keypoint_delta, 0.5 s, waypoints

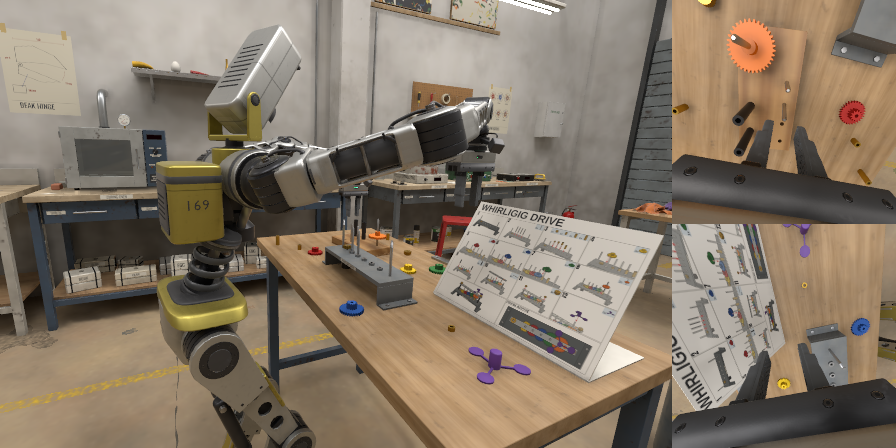R 320 118 822, 0 100 0, -90 0 -43, 36. L 73 256 1366, 0 100 0, -91 0 -42, 28. Base. Camera 407, 1 22 98, 100 -2 0

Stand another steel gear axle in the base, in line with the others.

R500500500 L500576500500499499500499500 B500500500
